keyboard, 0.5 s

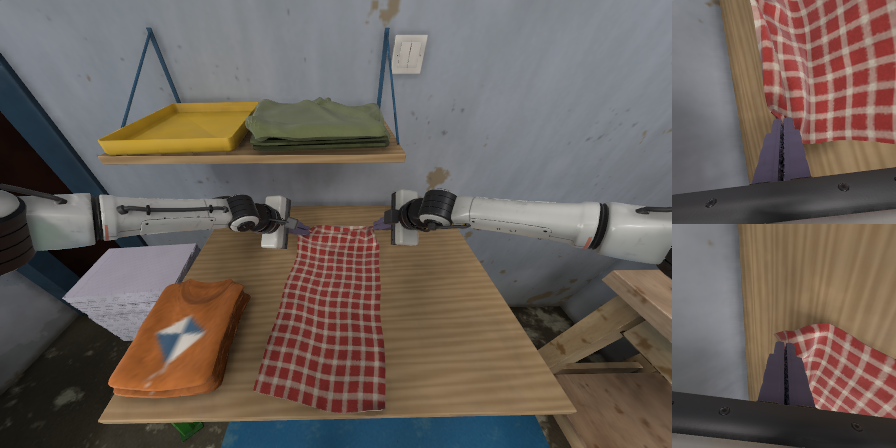R 128 439 514, -26 72 65, -5 66 -75, 2. L -97 463 520, 38 71 59, -5 65 -75, 3. Base. Head 0 40. Camera 1385, 0 64 77, 100 0 0

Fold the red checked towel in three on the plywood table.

R> a7 r9 s59 k3 j1 x2 L> a6 r7 s42 k3 j2
